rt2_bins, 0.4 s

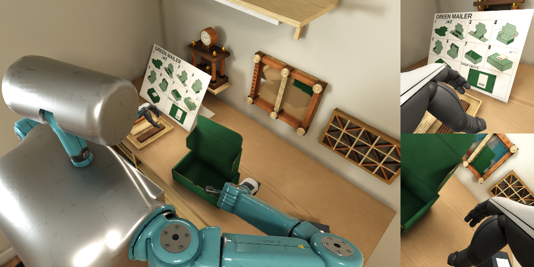R 391 -207 159, 9 0 -100, 100 0 9, 68, tips 15 5 124, 21 88 125, 4 88 126. L 493 331 132, 42 -43 -80, -71 -70 0, 64, tips 15 -7 124, 21 -86 125, 4 -86 125. Base. Camera -79 -398 1000, 53 44 -73, 64 -77 0

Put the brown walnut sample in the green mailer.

0 128 128 128 128 128 128 74 128 128 128 128 128 128 128 128 128 130 161 122 151 150 175 84 128 128 128 128 128 128 128 128 128 128 128 128
